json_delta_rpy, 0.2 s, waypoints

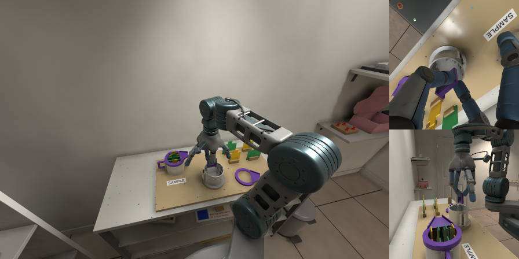R 438 -11 1042, 0 -1 -100, 100 0 0, 3, tips 0 -11 156, 97 0 155, 0 11 157, -98 0 155. Camera 26 144 1523, 79 -17 -58, -21 -98 0

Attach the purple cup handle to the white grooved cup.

{"arm": {"position": {"x": 5.4, "y": 43.9, "z": -10.3}, "rotation": {"roll": 0.3, "pitch": -0.1, "yaw": 0.1}, "grip": 0.00, "thumb": {"thumb_x": 0.0, "thumb_y": 17.6, "thumb_z": -10.5}, "index": {"index_x": 0.5, "index_y": 0.0, "index_z": 0.0}, "middle": {"middle_x": 0.0, "middle_y": -26.8, "middle_z": -18.6}, "ring": {"ring_x": -0.5, "ring_y": 0.0, "ring_z": 0.0}}}
